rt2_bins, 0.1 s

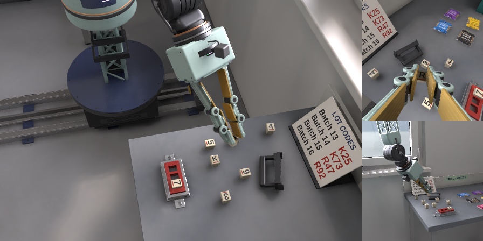R 831 276 106, 62 27 -73, 42 -91 2, 19. Camera 1249 53 836, -54 13 -83, 21 98 1

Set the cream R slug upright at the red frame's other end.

0 130 120 129 130 127 141 236
